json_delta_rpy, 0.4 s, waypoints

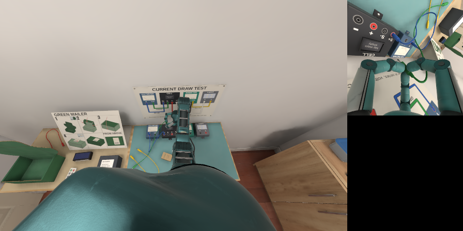R 429 303 147, -40 55 -73, -45 57 69, 8, tips 0 -10 135, 11 6 136, -13 8 136. Base. Head 31 54. Camera 92 38 847, 50 30 -81, 52 -85 0

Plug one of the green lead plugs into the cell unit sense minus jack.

{"arm": {"position": {"x": -17.4, "y": -12.7, "z": -60.6}, "rotation": {"roll": -4.0, "pitch": 2.9, "yaw": 4.7}, "grip": 0.00, "thumb": {"thumb_x": 0.0, "thumb_y": 0.0, "thumb_z": 1.7}, "index": {"index_x": -16.0, "index_y": -3.5, "index_z": -12.5}, "middle": {"middle_x": 15.0, "middle_y": -5.0, "middle_z": -12.0}}, "base": {"forward": 0.2, "left": 0.0, "turn_left": 0.0}, "head": {"pan": -0.1, "tilt": 0.0}}
